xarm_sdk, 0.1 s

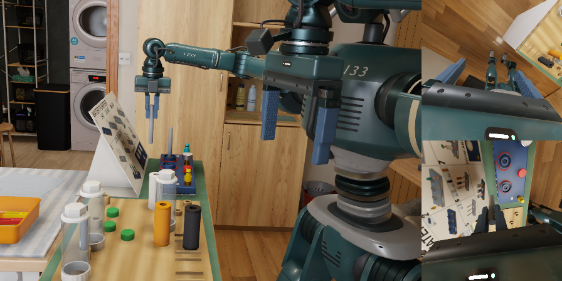R 302 -602 244, 0 0 -100, -96 28 0, 14. L 362 207 374, 0 0 -100, 0 -100 0, 110. Base. Camera 713 658 515, -43 -87 -25, -90 43 7
right.set_servo_cartesian([302.3, -602.0, 243.7, 179.9, -0.1, -106.2])
right.set_gripper_position(106)
left.set_servo_cartesian([361.9, 206.9, 374.1, 179.9, 0.0, 0.1])
left.set_gripper_position(850)
base.move(0.0, 0.0, 0.0)

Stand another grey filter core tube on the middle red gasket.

right.set_servo_cartesian([262.8, -629.7, 217.7, 179.9, -0.2, -106.2])
right.set_gripper_position(60)
left.set_servo_cartesian([362.0, 206.9, 374.3, 180.0, 0.0, 0.1])
